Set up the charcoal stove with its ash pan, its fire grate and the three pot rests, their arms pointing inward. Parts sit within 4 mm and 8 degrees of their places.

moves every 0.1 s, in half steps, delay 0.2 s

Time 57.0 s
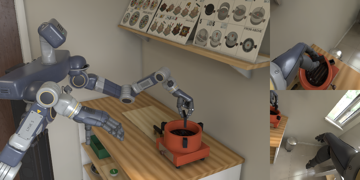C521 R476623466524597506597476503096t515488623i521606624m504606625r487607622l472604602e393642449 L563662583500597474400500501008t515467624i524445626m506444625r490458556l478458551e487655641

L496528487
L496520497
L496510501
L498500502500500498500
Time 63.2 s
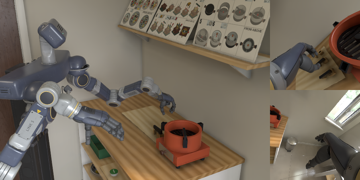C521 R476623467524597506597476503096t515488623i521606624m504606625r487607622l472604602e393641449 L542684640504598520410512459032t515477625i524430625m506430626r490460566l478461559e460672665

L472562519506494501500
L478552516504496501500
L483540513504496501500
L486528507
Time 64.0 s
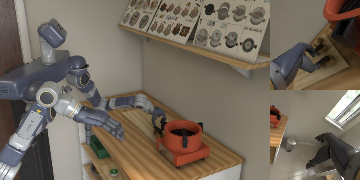C521 R476623467524597506597476503096t515488623i521606624m504606625r487607622l472604602e394641449 L533704648501596526413514453032t515477625i524430625m506430626r490460566l478461559e446682662

hold
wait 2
L498524502t500494500i500505500m500505500
L498548502e485510493
L498548500i500505500m500506500
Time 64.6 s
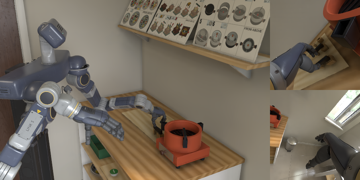C521 R476623467524597506597476503096t515488623i521606624m504606625r487607622l472604602e393641449 L533706648501596527413514453030t515476625i524431625m506430626r490460566l478461559e445682662

L500534502t500495500i500505500m500506500
L498518502t500495500i500505500m500506500
Li500505500m500506500
Lt500495500i500505500m500506500
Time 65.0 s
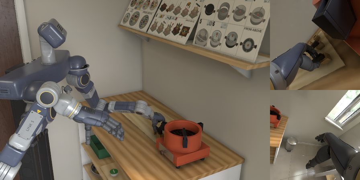C521 R476623467524597506597476503096t515488623i521606624m504606625r487607622l472604602e394642449 L533714648501596527413514453016t515469625i524438625m506438626r490460566l478461559e443684661

Lt500495500i500505500m500506500
Lt500495500i500505500m500500499
Lt500497499i499501500m500503499
Lt500493498i499502499m500505498r500500499
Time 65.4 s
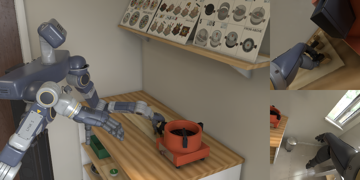C521 R476623467524597506597476503096t515488623i521606624m504606625r487607622l472604602e394642449 L533714647501596527413514453009t515466625i524442626m506442626r490460566l478461559e443684661

Lt501489496i498505498m500507497r500500497l501500497
Lt501487496i499506498m499507497
Lr500500497
Lt501487496i499506498m499508497r500500497l501500498
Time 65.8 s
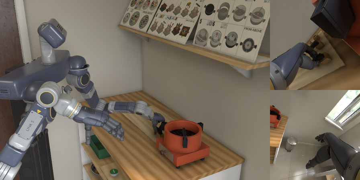C521 R476623467524597506597476503096t515488623i521606624m504606625r487607622l472604602e394642449 L533714647501596526413514453008t515465625i524443626m507443626r490460563l479461557e443684661

Ll500500498
Lr500500497l500500498
Lr500500497l500500498
hold
Lr500499498l500499498
L500498502
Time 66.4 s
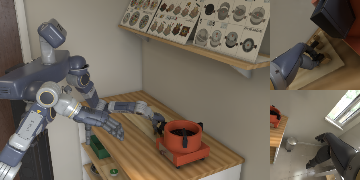C521 R476623467524597506597476503096t515488623i521606624m504606625r487607622l472604602e394642449 L533714647501596526413514453007t515465625i524443626m506443626r490460559l479461554e443684661

L500490502
L498480502m500507497r500499499l500499499
L498468502
L498462500
